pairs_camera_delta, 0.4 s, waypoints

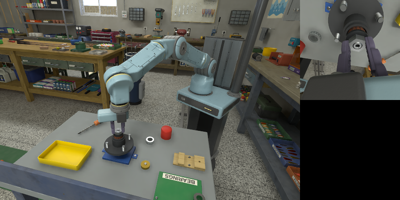R -109 111 604, -4 89 45, -96 9 -26, 24. Camera 505, 3 -89 -46

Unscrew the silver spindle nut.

position x=-7 y=-3 z=+7 rotation rx=+1.8 ry=-42.9 rz=-21.7 grip=-24
